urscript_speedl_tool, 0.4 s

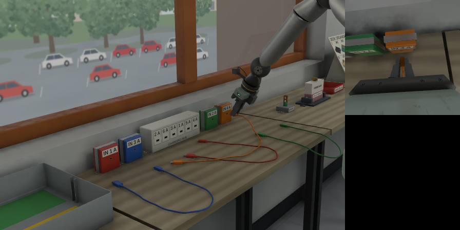R 237 453 1622, -37 86 34, 67 0 74, 12. Base. Camera 1255, -1 27 96, 100 4 0

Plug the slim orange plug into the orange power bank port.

speedl(in_tool([0.005, 0.000, 0.004, 0.00, 0.00, 0.00]), a=5)
rq_move(255)
set_base([0.000, 0.000, 0.000])
